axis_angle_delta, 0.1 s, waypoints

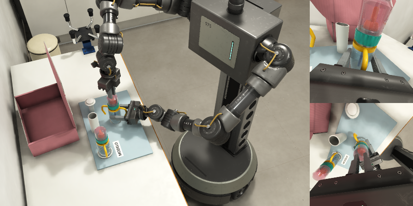R 567 -212 194, 1 0 -100, -93 -38 0, 14. L 567 -212 68, 61 -78 -17, -79 -62 0, 56. Base. Camera 1106 753 1366, -42 -51 -75, -76 65 -2

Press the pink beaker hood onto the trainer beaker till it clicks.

right position: 0.1 0.0 0.4; rotation: -0.33 0.94 0.07 0.5; gripper: 2.2
left position: 0.0 0.0 -0.1; rotation: 0.24 0.84 -0.49 0.4; gripper: 5.1
base: 0.0 0.0 0.0
